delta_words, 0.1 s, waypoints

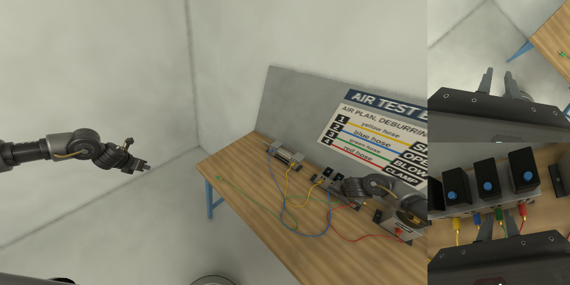R 641 680 370, 41 85 33, 63 0 -78, 25. L -333 547 444, 15 87 47, 95 0 -30, 26. Base. Camera 736, 0 66 75, 100 0 0

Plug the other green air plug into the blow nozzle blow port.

R left 4 up 14 near 5 tipaway 0 L away 1 B500500501
